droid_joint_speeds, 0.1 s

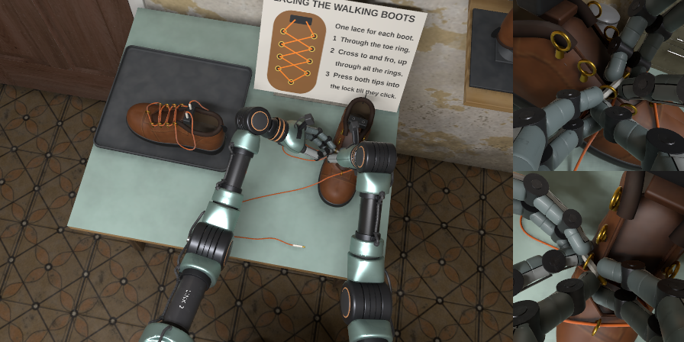R joints 68 -21 50 2 -95 77, 719 24 867, 33 28 -90, 53 -85 -7, 0, tips 0 -7 145, 12 7 146, -12 2 145. L joints 62 2 45 56 -89 36, 730 62 855, 21 -82 -53, -91 -36 21, 0, tips 0 2 146, 12 -5 147, -12 -2 147. Torso joints 491. Base. Camera 131 58 2144, 34 11 -93, 34 -94 1

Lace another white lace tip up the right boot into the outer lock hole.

[0.00, 0.00, 0.00, 0.00, 0.00, 0.00, 1.00, 0.000, 0.000, 0.000, 0.000, 0.000, 0.000, 0.000, 0.000, 0.000, 0.00, 0.00, 0.00, 0.00, 0.00, 0.00, 1.00, 0.000, 0.046, 0.004, 0.000, -0.026, 0.003, 0.000, -0.037, 0.004, 0.000, 0.000, 0.000, 0.00]
